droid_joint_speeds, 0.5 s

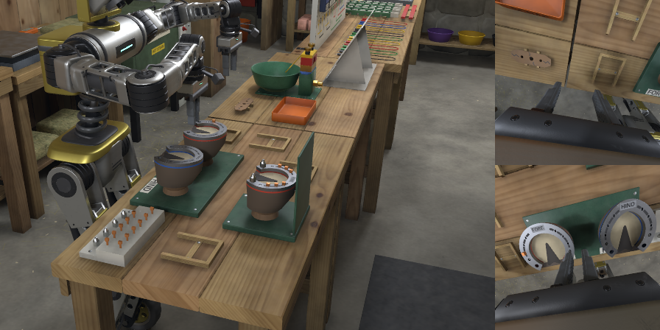R joints 90 25 -83 119 -87 96 97, 326 -42 1047, 0 0 -100, -4 -100 0, 17. L joints 133 95 -120 125 -85 103 28, 300 390 1063, 0 0 -100, -7 -100 0, 60. Torso joints 467. Base. Camera 864 -1457 1653, -23 87 -44, 96 27 2

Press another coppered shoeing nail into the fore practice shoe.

[-0.11, 0.90, 0.07, 0.49, -0.01, 0.00, -0.42, 0.85, 0.00, 0.00, 0.00, 0.00, 0.00, 0.00, 0.00, 0.46, 0.000, 0.000, 0.000, 0.000]
